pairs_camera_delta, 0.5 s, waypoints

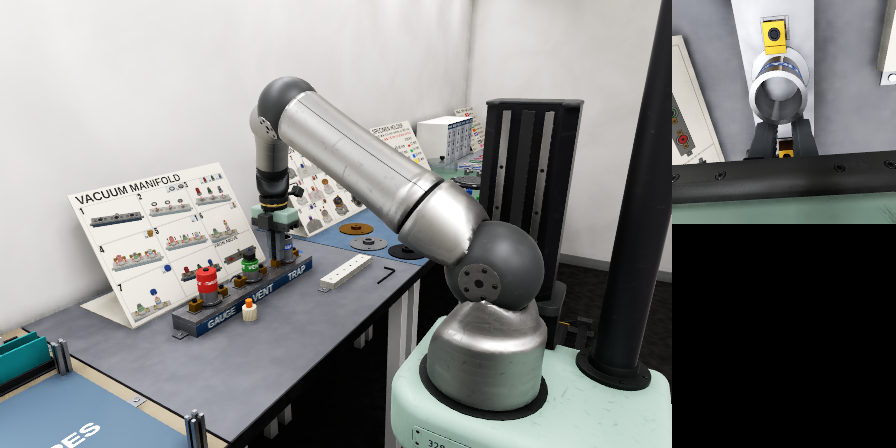R -148 75 1128, 0 95 31, 85 16 -50, 13. Base. Camera 494, -1 -95 -31

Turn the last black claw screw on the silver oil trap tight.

position x=-9 y=+4 z=-13 rotation rx=+0.0 ry=+0.4 rz=-0.2 grip=-1 | base forward=+0 left=+0 turn_left=+0.0
